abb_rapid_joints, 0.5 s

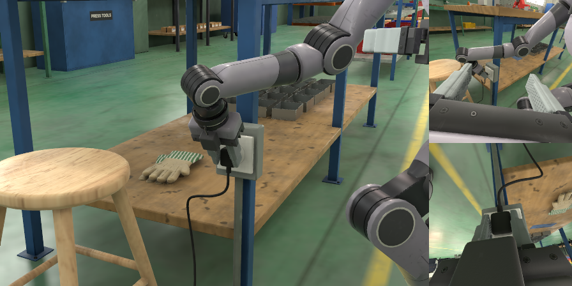R joints 34 7 -18 51 -5 -111 -40, 432 -330 464, -40 -41 -82, 72 -69 0, 35. L joints 3 22 -12 119 -80 71 -68, 334 56 733, 1 -100 -9, -99 0 -11, 94. Torso joints 142. Camera 782 579 794, -32 -90 -29, -94 33 1
T_ROB_R: MoveAbsJ [34.5,7.4,-17.5,51.3,-5.4,-110.8,-40.1], vmax, fine, tool0;
T_ROB_R: g_MoveTo 35.0;
T_ROB_L: MoveAbsJ [2.6,22.2,-12.0,119.4,-80.2,71.2,-67.5], vmax, fine, tool0;
T_ROB_L: g_MoveTo 94.0;
Set_torso [141.6];

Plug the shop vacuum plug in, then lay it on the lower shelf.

T_ROB_R: MoveAbsJ [37.4,5.6,-17.9,46.4,-5.7,-109.4,-39.2], vmax, fine, tool0;
T_ROB_R: g_MoveTo 25.5;
